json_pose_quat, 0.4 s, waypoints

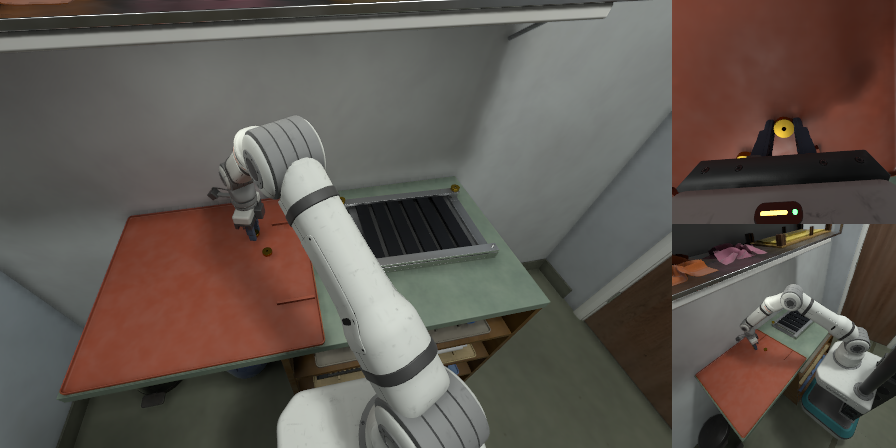R 644 266 838, 0 0 -100, 97 -26 0, 27. Base. Camera 2 135 1519, 67 -13 -73, -19 -98 0
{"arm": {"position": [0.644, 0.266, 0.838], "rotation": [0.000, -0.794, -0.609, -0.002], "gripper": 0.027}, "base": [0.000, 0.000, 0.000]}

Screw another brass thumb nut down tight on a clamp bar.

{"arm": {"position": [0.632, 0.249, 0.883], "rotation": [0.000, -0.779, -0.627, -0.001], "gripper": 0.000}}
